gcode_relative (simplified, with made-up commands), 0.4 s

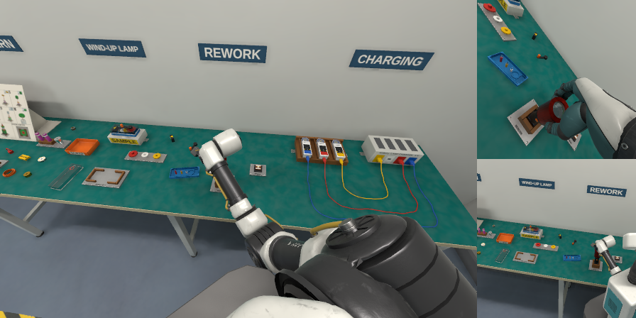R 544 -281 155, -1 -1 -100, 96 -29 0, 42, tips 14 17 124, 24 74 125, 5 74 125, -10 42 56, -22 42 51. Base. Head -34 47. Camera 57 -47 758, 56 -37 -74, -55 -83 0

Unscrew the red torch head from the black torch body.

G91 G1 X-0.6 Y1.9 Z0.1 A0.2 B-0.3 C46.6 S27.3
